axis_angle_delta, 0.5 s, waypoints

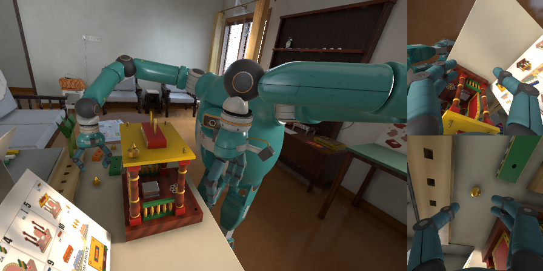R 506 -268 94, 0 0 -100, -100 9 0, 57, tips 0 -37 145, 12 37 147, -12 37 147. L 381 259 275, 0 0 -100, 98 17 0, 66, tips 0 42 145, 12 -41 147, -12 -41 147. Base. Camera 673 456 539, -67 -63 -38, -72 69 12

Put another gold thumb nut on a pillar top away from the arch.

right position: -0.2 -0.4 -2.9; rotation: -0.14 0.24 -0.96 0.3; gripper: 5.8; thumb: 0.0 0.0 0.0; index: 0.0 0.0 0.0; middle: 0.0 0.0 0.0
left position: 0.0 0.0 -0.1; rotation: 0.17 0.98 0.08 0.1; gripper: 6.6; thumb: 0.0 0.1 0.0; index: 0.0 -0.1 0.0; middle: 0.0 -0.1 0.0
base: 0.0 0.0 0.0
